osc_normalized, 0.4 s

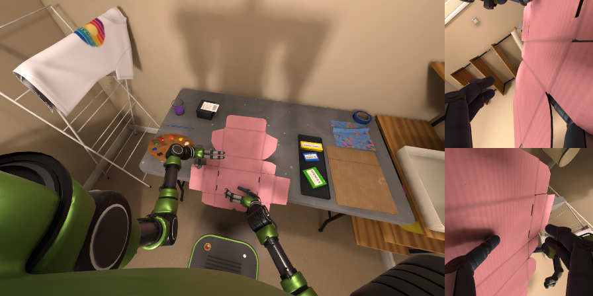R 408 15 800, 50 74 -44, -56 67 48, 74, tips 0 -40 145, 12 51 146, -12 51 146. L 544 113 911, 16 -99 -2, 61 12 -79, 80, tips 0 49 145, 12 -47 147, -12 -47 147. Base. Camera 97 14 1650, 55 12 -83, 21 -98 0

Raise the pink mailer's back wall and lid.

[-0.005, -0.001, 0.003, 0.000, 0.000, 0.000, -0.66, 0.000, -0.063, -0.010, 0.000, 0.000, 0.000, 0.000, 0.000, 0.000, -0.334, -0.020, -0.269, 0.183, -0.308, -0.140, -0.23, 0.000, 0.000, 0.000, 0.000, 0.000, 0.000, 0.000, 0.000, 0.000, 0.000, 0.000, 0.000]
